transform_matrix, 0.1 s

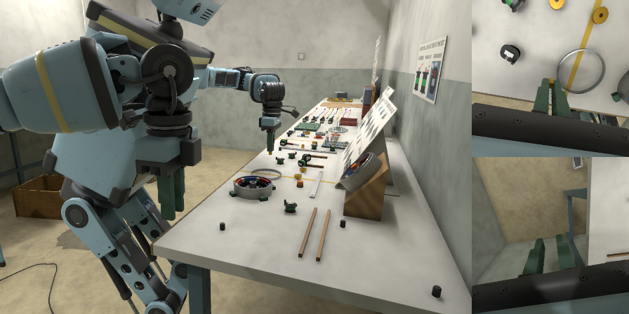R 266 -463 169, -1 1 -100, 13 99 1, 21. L 386 258 86, -1 -1 -100, -23 -97 1, 7. Base. Camera 433 -896 385, -15 95 -28, 99 15 0
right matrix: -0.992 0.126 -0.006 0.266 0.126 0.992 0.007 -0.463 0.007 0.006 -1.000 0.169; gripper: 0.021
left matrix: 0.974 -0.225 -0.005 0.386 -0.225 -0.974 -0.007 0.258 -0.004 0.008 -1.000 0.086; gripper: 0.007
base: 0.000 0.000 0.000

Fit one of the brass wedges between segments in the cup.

right matrix: -0.992 0.126 -0.007 0.266 0.126 0.992 0.008 -0.464 0.007 0.007 -1.000 0.168
left matrix: 0.999 -0.049 -0.012 0.386 -0.049 -0.999 -0.003 0.210 -0.012 0.004 -1.000 0.094; gripper: 0.000
